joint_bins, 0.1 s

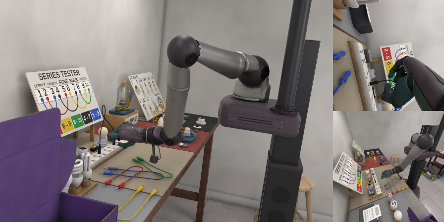R joints -55 81 -24 114 41 -75 -14, 536 125 94, 73 -38 -57, 67 55 50, 7, tips 17 31 105, 18 62 106, 7 43 73, -10 40 65, -21 39 59. Torso joints 807. Base. Camera 14 1291 506, 26 -94 -21, -95 -29 9

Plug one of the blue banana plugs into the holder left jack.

129 123 134 128 137 131 130 23 128 126 129 127 131 129 128 128 129 128 128 129 128 128 129 128 128 128 128
